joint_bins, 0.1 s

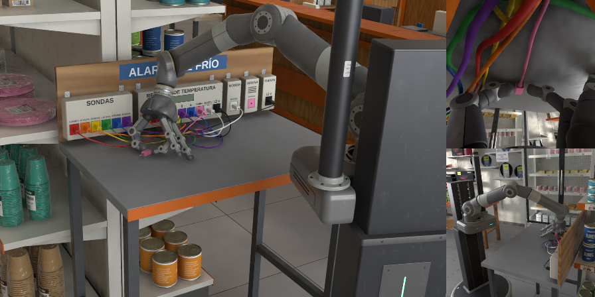R joints -27 62 16 61 -9 82 137, 524 492 8, -41 28 -87, -64 -77 5, 22, tips 0 -24 158, 30 125 157, 0 22 160, -30 123 159. Torso joints 728. Camera -1175 637 687, 91 -20 -36, -20 -98 4

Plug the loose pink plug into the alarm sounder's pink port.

128 128 128 128 128 128 128 38 128 128 128 128 127 128 128 128 128 128 128 128 128
